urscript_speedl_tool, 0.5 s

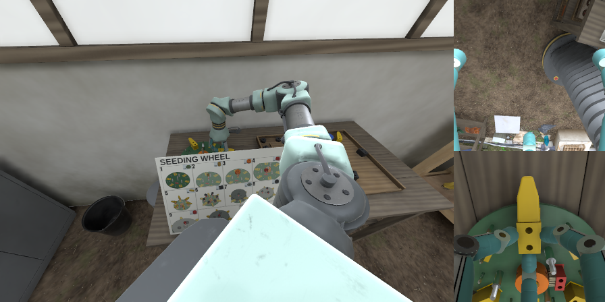R -30 562 550, 3 100 0, -42 1 -91, 27, tips 0 -22 146, 19 10 146, -17 10 146. L -483 234 76, 0 100 0, 64 0 77, 142, tips 0 82 147, 71 -41 147, -71 -41 147. Base. Head -50 46. Camera 1443, 0 72 69, 100 0 0

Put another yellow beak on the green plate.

speedl(in_tool([-0.001, 0.001, 0.024, 0.00, 0.00, 0.00]), a=5) # right
rq_move(234) # right
set_thumb([0.000, 0.000, 0.000]) # right
set_index([0.000, 0.000, 0.000]) # right
set_middle([0.000, 0.000, 0.000]) # right
speedl(in_tool([0.000, 0.000, 0.000, 0.00, 0.00, 0.00]), a=5) # left
rq_move(0) # left
set_thumb([0.000, 0.000, 0.000]) # left
set_index([0.000, 0.000, 0.000]) # left
set_middle([0.000, 0.000, 0.000]) # left
set_base([0.000, 0.000, 0.000])
set_head([0.00, 0.00])
